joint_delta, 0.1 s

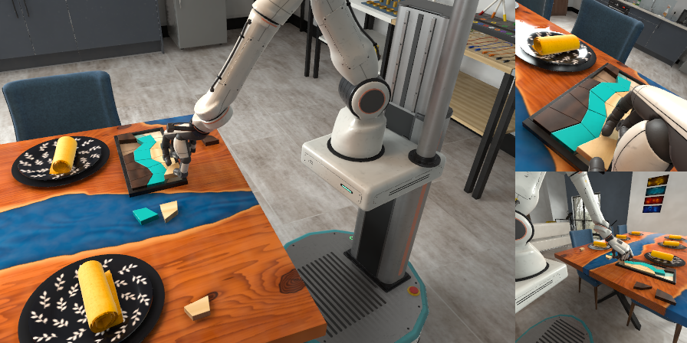R joints 24 23 126 -97 32 143, 535 -300 41, 26 0 -97, 3 -100 0, 23, tips 24 36 155, 24 97 156, 9 64 90, -14 60 80, -31 59 72. Torso joints 504. Base. Camera 897 762 798, -44 -69 -57, -84 54 0

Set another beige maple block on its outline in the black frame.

R497502499496505502485t500508497i501492497m500500500r500500500l501500501 B500500500
